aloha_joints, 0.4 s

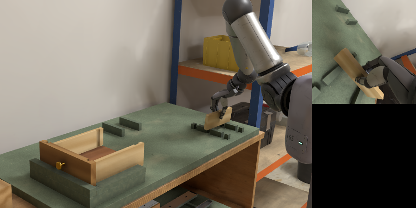R joints 155 22 -97 139 110 -47 -131, 97 -488 84, 0 0 -100, 51 -86 0, 8, tips 13 27 105, 18 47 105, 3 47 106, -10 47 103. Torso joints 655. Base. Camera 884 922 612, -34 -89 -30, -94 34 4
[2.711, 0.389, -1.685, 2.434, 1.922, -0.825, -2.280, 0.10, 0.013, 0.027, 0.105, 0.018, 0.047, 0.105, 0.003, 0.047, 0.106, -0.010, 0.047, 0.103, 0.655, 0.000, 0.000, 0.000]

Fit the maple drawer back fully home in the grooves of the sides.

[2.681, 0.089, -1.561, 2.381, 1.592, -0.821, -1.940, 0.00, 0.013, 0.038, 0.101, 0.018, 0.041, 0.103, 0.003, 0.045, 0.104, -0.011, 0.044, 0.102, 0.655, 0.000, 0.000, 0.000]
